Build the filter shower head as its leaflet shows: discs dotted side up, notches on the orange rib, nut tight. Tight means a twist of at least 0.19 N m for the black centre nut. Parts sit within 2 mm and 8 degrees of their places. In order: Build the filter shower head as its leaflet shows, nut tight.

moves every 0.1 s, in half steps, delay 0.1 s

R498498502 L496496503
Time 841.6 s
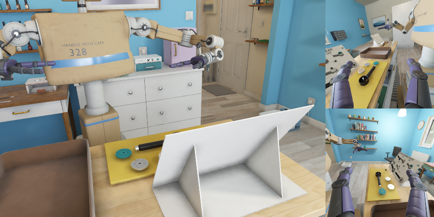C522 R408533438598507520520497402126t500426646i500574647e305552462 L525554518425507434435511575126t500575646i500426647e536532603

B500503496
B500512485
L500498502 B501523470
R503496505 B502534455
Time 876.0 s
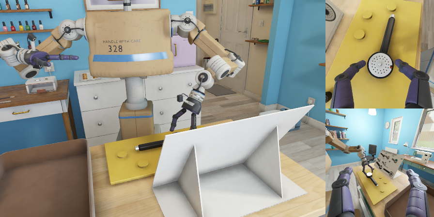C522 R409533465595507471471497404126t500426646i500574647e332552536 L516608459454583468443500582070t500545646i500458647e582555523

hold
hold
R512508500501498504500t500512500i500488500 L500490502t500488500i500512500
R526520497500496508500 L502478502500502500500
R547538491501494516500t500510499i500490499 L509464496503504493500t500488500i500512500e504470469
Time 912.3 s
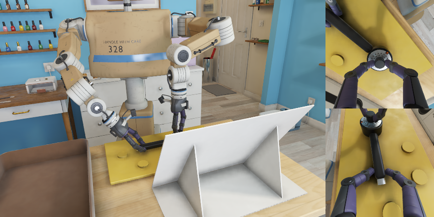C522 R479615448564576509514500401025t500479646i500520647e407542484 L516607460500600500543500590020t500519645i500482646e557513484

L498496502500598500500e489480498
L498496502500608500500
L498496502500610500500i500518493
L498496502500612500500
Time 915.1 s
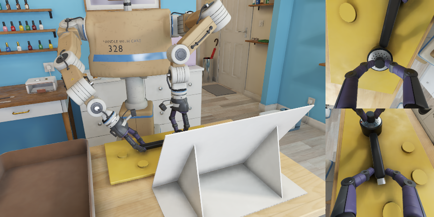C522 R480615448564576509514500401025t500479646i500520647e408541484 L516607460500600500442500582019t500518645i500483646e551500483

L498496502500496500500t500491497i500514495
L498496502500490500500t500497499i500505499
L498496502500474500500t500501500i500499500
L498496502500456500500t500503500i500497500
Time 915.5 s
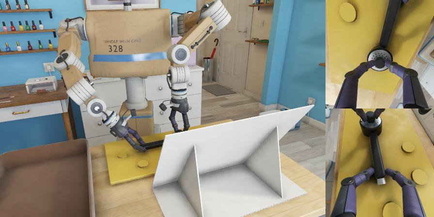C522 R480615448564576509514500401025t500479646i500520647e408541484 L516607460500600500440500580020t500519646i500482646e551501483

L498496502500428500500t500504500i500496500
L498496502500400498500
L498498502500390498500i500497500
L498498502500388500500t500501500
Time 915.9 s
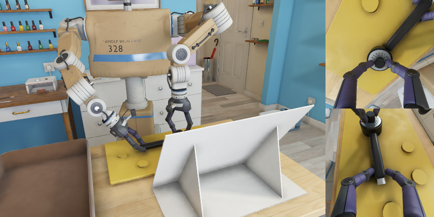C522 R479615448564576509514500401025t500479646i500520647e408541484 L516607460500600500408500540028t500523646i500479647e553503483

L501498504500388500500i500498500
L501496504500386498500t500501500
L498496502500386498500
L496498503500386498500
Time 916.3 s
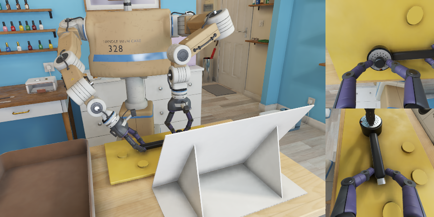C522 R480615448564576509514500401025t500479646i500520647e408541484 L516607461500600500409500460031t500524646i500476647e556508484

L498498502500386498500
L498496502500386500500
L498496502500384500500
L498498502500386498500e496504499
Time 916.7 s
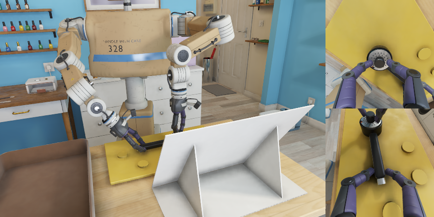C522 R479615448564576509514500401025t500479646i500520647e408541484 L516607460500600500459500409032t500524646i500476647e557513485

L498498502500386498500
L496496503500386500500e495500497
L498498502500384500500e498496500
L498496502500388500500
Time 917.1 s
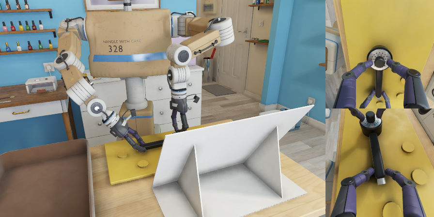C522 R479615448564576509514500401025t500479646i500520647e408542484 L516607461500600500550500414032t500524646i500476647e557514485

L498496502500386498500e496500499
L498498502500386498500
L498496502500386500500e495496497
L499498504500386500500
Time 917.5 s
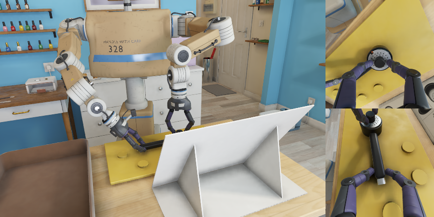C522 R479616448564576509514500401025t500479646i500520647e407542484 L516607460500600500598500479032t500524646i500476647e557514485

L498496502500384500500e495502497
L498498502500386500500e495500497
L498496502500386500500
L498496502500392500500e495498497
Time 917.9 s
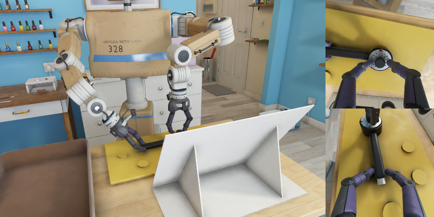C522 R479615448564576509514500401025t500479646i500520647e407542484 L516607460500600500581500559032t500524646i500476647e557514485

L500498502498418498500
L498496502498448498500
L499498504500476500500
hold
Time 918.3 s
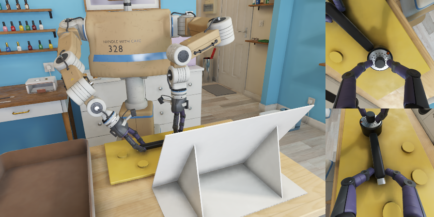C522 R479615448564576509514500401025t500479646i500520647e408542484 L516607460500600500533500595032t500524646i500476647e557514485

L498496502
hold
Lt500496500i500505500
hold
L499498504498502498500t500496500i500505500
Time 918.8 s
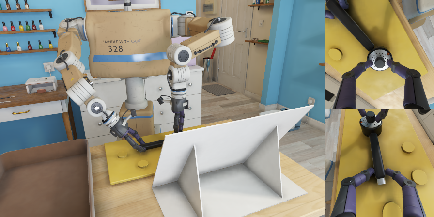C522 R479615448564576509514500401025t500479646i500520647e408542484 L516607461500600500529500596030t500523646i500477647e558514485

L499498504498504498500t500496500i500505500
L498496502500508500500t500498500i500505499
L498496502502512500500t500492497i500514495
L498498502500520500500t500486494i500523490
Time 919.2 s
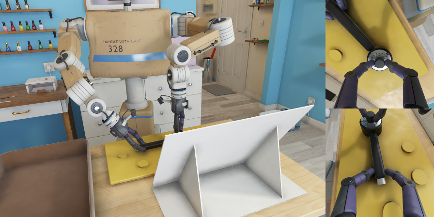C522 R479615448564576509514500401025t500479646i500520647e408542484 L516607461500600499532501595022t500519646i500481647e558514485

L498498502500536500500t500485493i500523489e493488497
L498496502500556500500t500484494i500524490
L499496504500580500500i500524489
L498496502500600500500t500484494
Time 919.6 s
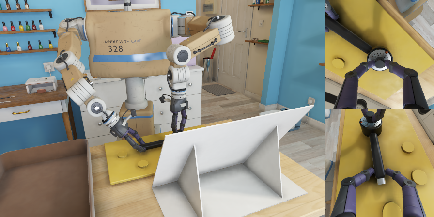C522 R480615448564576509514500401025t500479646i500520647e408541484 L516607461500600500550500586018t500518645i500483646e557512484

L498496502500608500500
L498496502500610498500e487480495
L498496502500612498500
L498496502502610500500
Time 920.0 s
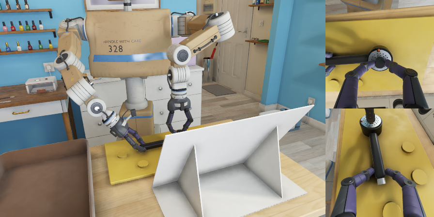C522 R480615448564576509514500401025t500479646i500520647e408541484 L516607461500600499598500520018t500518645i500483646e556509484

L498496502502614500500t500485494i500523490e487482496
L498496502500612500500
L498496502500612500500
L498496502500610500500
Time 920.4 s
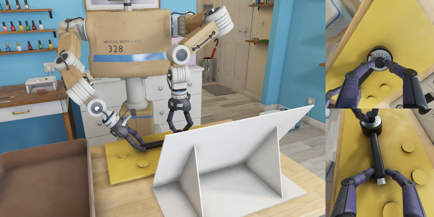C522 R480616448564576509514500401025t500479646i500520647e408542484 L516607461500600500587500451018t500518645i500483646e554505484

L498496502500612498500
L498496502500610498500e491500498
L496496503500612500500
L498496502500610500500e502504500
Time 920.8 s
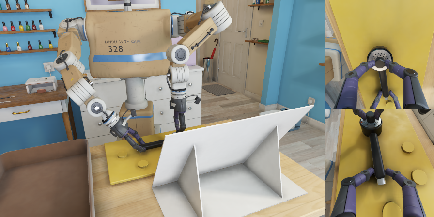C522 R479615448564576509514500401025t500479646i500520647e407542484 L516607461501600500514499401018t500518645i500483646e552503483

L498496502500612500500
L499498504500610500500i500522491e496504499
L498496502500612500500e496504499
L498496502500608500500e502506500
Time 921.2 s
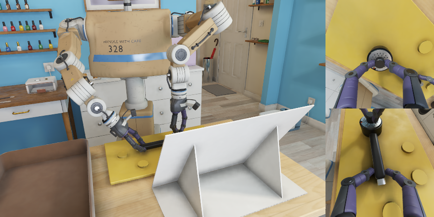C522 R480615448564576509514500401025t500479646i500520647e407542484 L516607461500600500437500422018t500518645i500483646e552502483

Rt500501499 L498496502500594498500
L499496504500576498500e498500498
L499496504500556500500i500521491
L498498502500544500500t500486494
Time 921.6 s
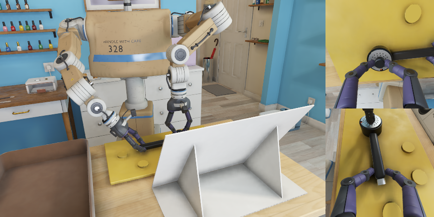C522 R480616448564576509514500401025t500479646i500520647e408541484 L516607461501600499402501480018t500518645i500483646e552502483

L498496502500540500500e502508500
L498496502500538500500
L498496502500538500500
L498496502500536500500
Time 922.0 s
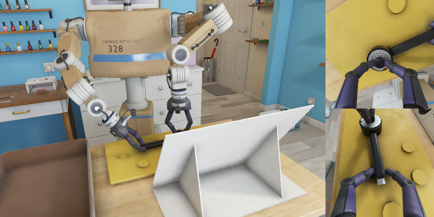C522 R480616448564576509514500401025t500479646i500520647e408541484 L516607461500600499401500510019t500518645i500483646e553503483

L498496502500526500500
Rt500501500 L498496502500518500500
L498496502500498500500
hold
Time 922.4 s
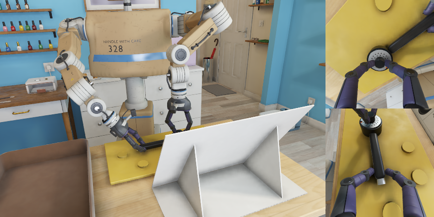C522 R480615448564576509514500401025t500479646i500520647e408541484 L516607461500600499404501529019t500518645i500483646e552502483

Rt500501500
hold
hold
Ri500496500 L498496502500498500500t500488495i500519492
Rt500501500i500494500 L498496502500490500500t500495498i500508497
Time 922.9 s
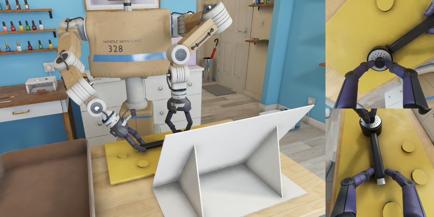C522 R479615448564576509514500401025t500479646i500520647e408541484 L516607461500600500403501526018t500518645i500483646e552503483

Ri500498500 L498496502500476500500t500501500i500499500
Rt500510497i500487495 L498496502500458500500t500503500i500497500
R497498507t500519492i500475487 L498496502498430500500t500504500i500496500
Rt500524489i500467482 L498496502498408500500t500504500i500497500
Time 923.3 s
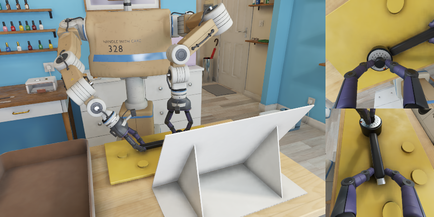C522 R479616448564576509514500401021t500480646i500518647e408541484 L516607461500600500400500502024t500521646i500480647e553504483

R497500505 L499496504500398500500t500501500
Rt500523490 L498496502500394500500t500501500i500498500
R497502505i500467483 L498498502500396500500i500498500
L498498500500396500500
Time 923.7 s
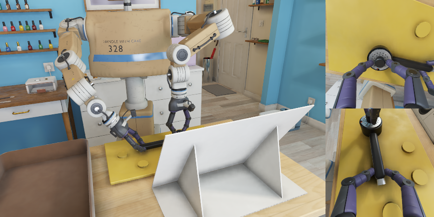C522 R480616448564576509514500401019t500481645i500517646e409541484 L516607461500600499425500434029t500523646i500477647e555508484

L498498500500394500500e500512498
L498498502500394500500t500501501
L498496502500396500500
L498496502500396498500t500501500
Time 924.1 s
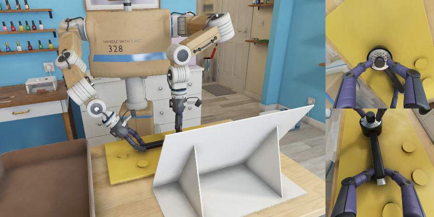C522 R480616448564576509514500401019t500481645i500517646e410541484 L516607461500600500493500400031t500524646i500476647e556511484

L498498502498394498500
L498498502498398500500e500508500
L498498502500420500500e496496499
L498496500500442500500
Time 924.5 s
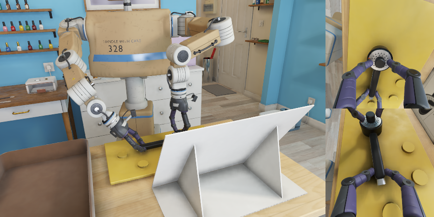C522 R480616448564576509514500401019t500481645i500517646e410540484 L516607461501600499562499422032t500525646i500476647e557514485

L498496502500464500500
L500498502500480502500
L500498502
hold
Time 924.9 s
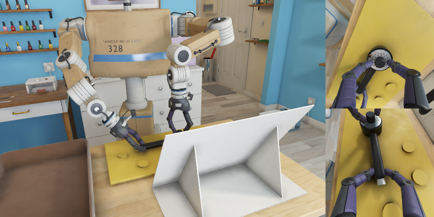C522 R480616448564576509514500401019t500481645i500517646e410540484 L516607461500600500579500439032t500525646i500476647e558514485

L498496502500500500500
hold
Lt500495500i500505500
Lt500490500
L498498500t500496500i500505500
L498498500500502500500t500498500i500505500
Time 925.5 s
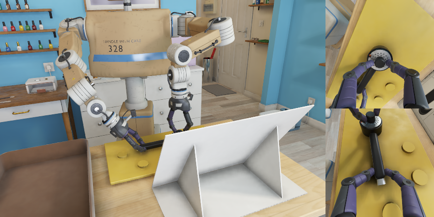C522 R480616448564576509514500401019t500481645i500517646e410540484 L516607461500600500579500439024t500520646i500479647e558514485

Lt500495499i500507498
L498498502500502500500t500484494i500521491
L500498502500504500500t500475488i500534482
L498496502500506500500t500475487i500535480
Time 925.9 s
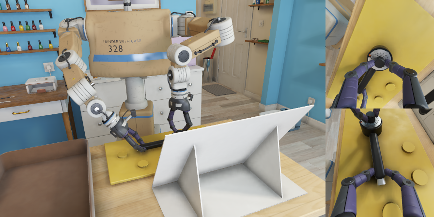C522 R480616448564576509514500401019t500481645i500517646e410540484 L516607461500600500578500438019t500518646i500482647e558514485

L498496502500510498500t500476488i500534482
L498496502500514498500t500477489i500533482
L498496502500518500500
L498496502500524500500i500533483
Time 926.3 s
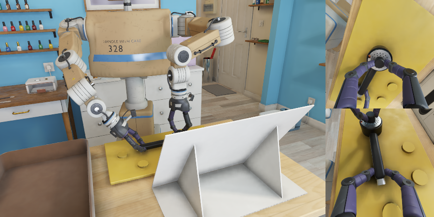C522 R480616447564576509514500401019t500481645i500517646e410540484 L516607460500600500575500434018t500517645i500483646e557514485

L499496504500528500500
L499496504500522500500
L499496504500516500500
L498496502500512500500
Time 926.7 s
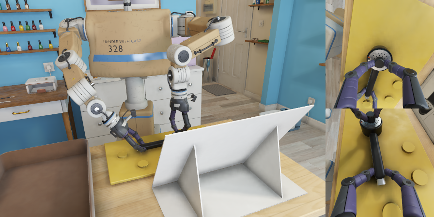C522 R480616447564576509514500401019t500481645i500517646e410540484 L516607460500600500562500422018t500517645i500483646e557513485

L498496502500510500500
L498496502500510500500
L498496502500512500500
L498496502500512500500
